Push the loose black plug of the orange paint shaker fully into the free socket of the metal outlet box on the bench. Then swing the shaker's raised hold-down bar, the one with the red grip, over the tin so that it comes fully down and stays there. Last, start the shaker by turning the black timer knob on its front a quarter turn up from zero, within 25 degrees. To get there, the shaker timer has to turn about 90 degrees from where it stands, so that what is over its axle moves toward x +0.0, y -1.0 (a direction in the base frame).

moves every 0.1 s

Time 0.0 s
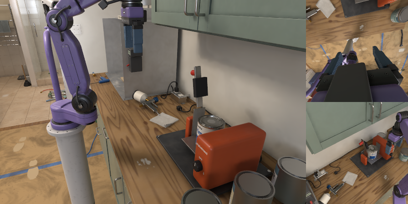C525 R483532430500600500537500407094e424508431

hold
R501504506501502500500
R502510516502504501497
R503518527504507502500
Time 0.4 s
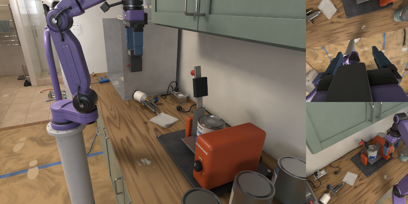C525 R484535435499600502533502406091e424508431

R505524536505510502497
R507528542506512502500
R508530545506513503500
R509531545506514504500
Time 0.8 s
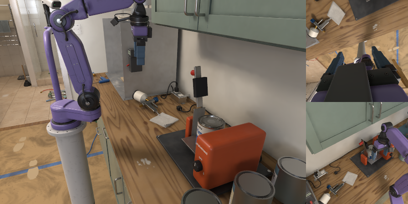C525 R487548453496599511515511402088e424508435

R510532545506514504495
R510532544506514504500
R511532543506514504500
R513532543506514504500
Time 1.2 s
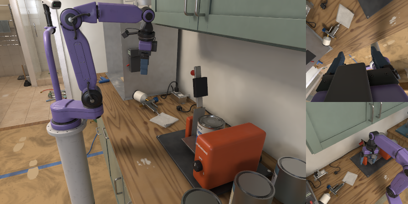C525 R492563473493598520492520402083e430508440

R514533542506514505495
R516534541506515506500
R517534540506515506497
R518534539506514506500
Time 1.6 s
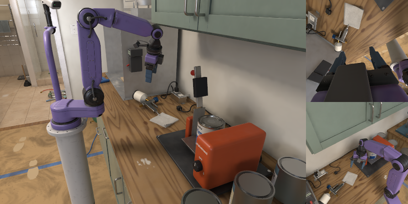C525 R498578491489595531469526409075e442507448

R520534538506514507497
R521535537505515508500
R523535535505515508497
R525535534506515508500
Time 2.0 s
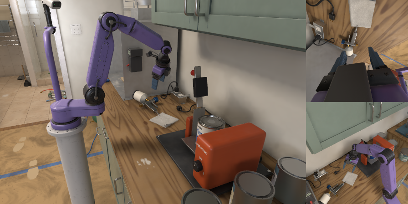C525 R508593507485590541446527420069e459511458

R526536533506515509497
R528536531505515510500
R529535528505515510496
R531535526505514511500
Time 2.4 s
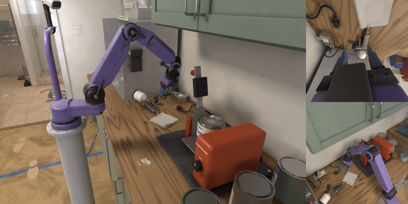C525 R519609521482584551425522437062e477521468

R532535524505514512497
R532534522505513512500
R533533519505513512500
R533531517505512512500
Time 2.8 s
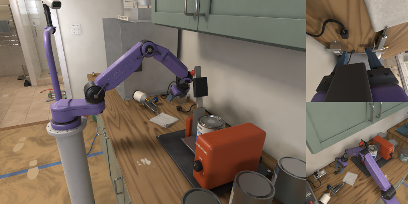C525 R533624530477576560411509455059e493539475

R531527513504511511497
R524521509503508508500
R517514506503505505500
R510507502502503503500
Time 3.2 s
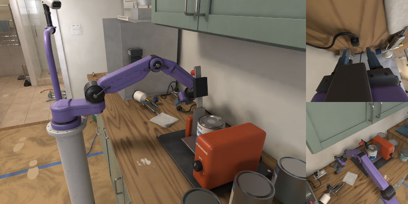C525 R542633534475571566407500464056e502556477

R504502500
hold
hold
R500501500
R499507502
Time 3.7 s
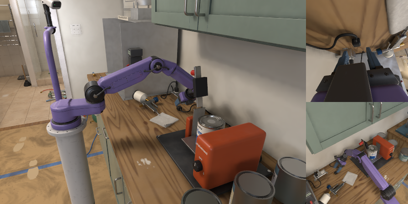C525 R542633534475571566406500465056e503557477

R497513505
R496516507500499500500
R497518506
R498515504
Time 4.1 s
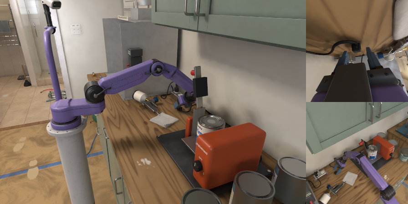C525 R541640536474571566407500464056e503562479

R499510503
R500505502
hold
hold
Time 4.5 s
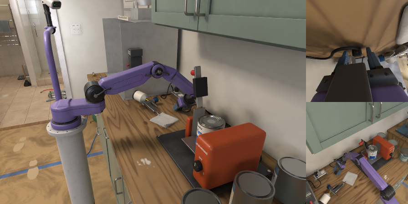C525 R541642537475571566407500464056e504564480

R500500500500500500460
R500500500500500500460
R500500500500500500460
hold
R500500499500500500467
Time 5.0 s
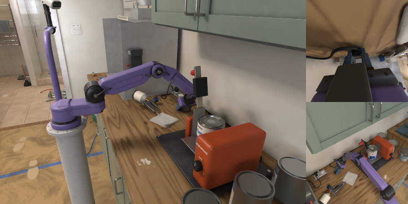C525 R541642537475571566407500464027e504564480

hold
R500500500
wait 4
R500491500499498497500
R500482500497495493500
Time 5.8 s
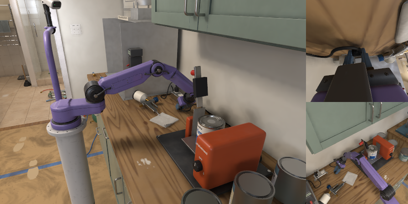C525 R541640537476572565407503462027e503562480

R500479502495492490500
R501479505495490488500
R501482507494489487500
R501486508494489486500
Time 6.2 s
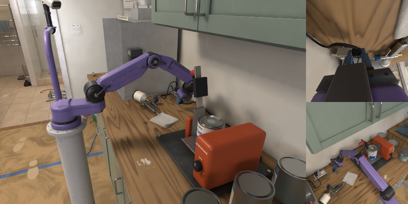C525 R541631539481582555416515448027e499553483

R501489509494489486500
R501491510494489486500
R502492511494489486500
R502493511494489486500
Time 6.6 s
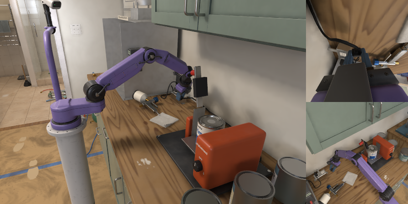C525 R542628544491589544431526433027e494549488

R501493512494489485500
R501494512494489485500
R502495512494489486500
R502495512494489486500
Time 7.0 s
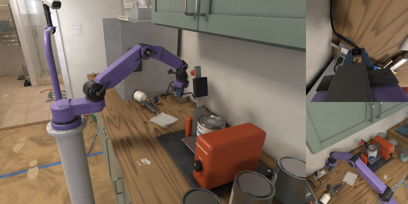C525 R543625549504594535450532420027e490545493

R502496512494489486500
R502496513494489486500
R502496513494489486500
R502496512495489486500
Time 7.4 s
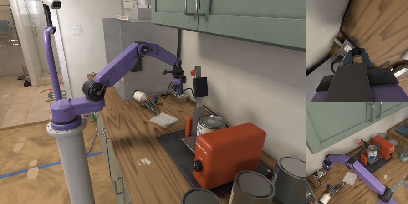C525 R544623554519594528471533410027e485544498

R502497512495489486500
R503497512494489485500
R502497512494489485500
R502497512494489486500e492500507
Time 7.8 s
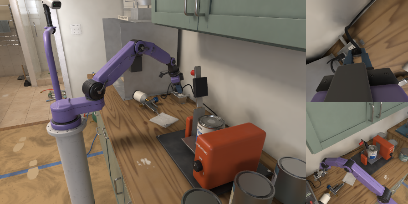C525 R545622560535590525494529404027e481542503

R502497511494489486500
R503498510494489486500
R502499511494489486500
R502500510494489486500
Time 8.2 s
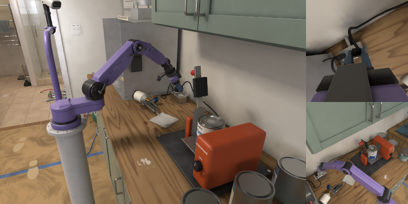C525 R546622564550583524515518403027e477542506

R502501509494489486500
R502501507494489486500
R502503505494490487500
R501504504495491488500
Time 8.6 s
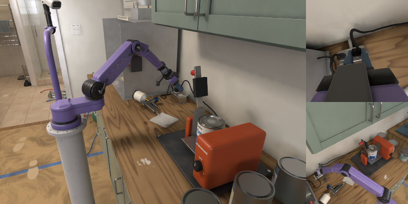C525 R547623567562574525532505405027e475543509

R501504502497493491500
R501503501498495495500
hold
R500500501
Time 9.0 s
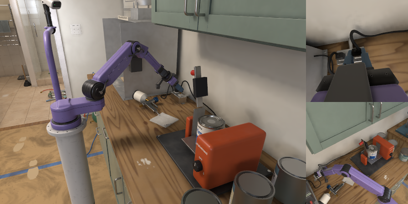C525 R547624568565571527538500407027e475544509

hold
hold
R501504500
R502508500
R501510500
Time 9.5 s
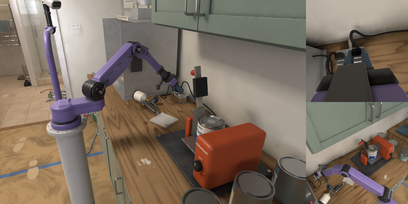C525 R547626568565571527538500407027e476546510

R500511500
R500511500
R500510499
R499509500
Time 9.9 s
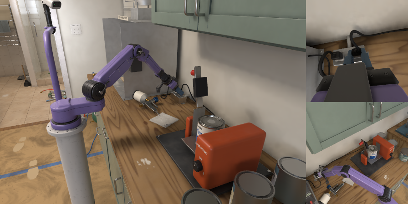C525 R547630568566570527538500407027e477549510

R499511499
R498514499
R498516498
R498516498
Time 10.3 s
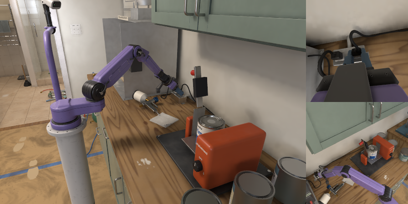C525 R547630568567569527538500407027e477549510

hold
R499511499
R499505499
R500501499
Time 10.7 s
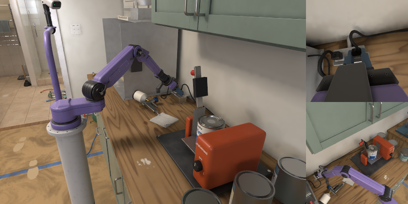C525 R547630568567569527538500407027e477549510

R500498499
hold
hold
R500499500500500500521
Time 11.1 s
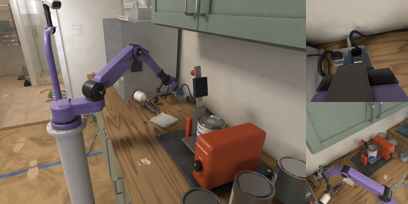C525 R547630568566571527538500407027e477549510

R500500500
hold
hold
hold
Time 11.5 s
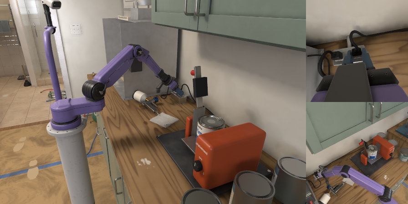C525 R547630568566570527538500407046e477549510

hold
hold
hold
R493492496498500499500
R485483491495501498500
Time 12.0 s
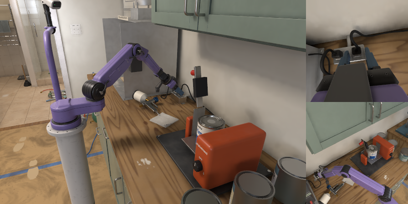C525 R545627566567570525538498407048e476547510

R478474484491502497500
R475469476487502495500
R479469469485502493500
R486472464483503493503
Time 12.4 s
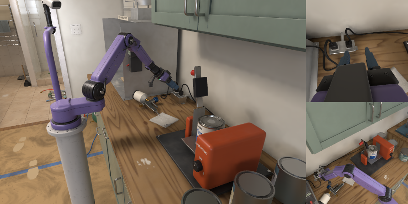C525 R536614555573568510534477409048e467535506

R490476462482504493500
R492478463482503492500
R494479463482503492500
R496480462482503493500
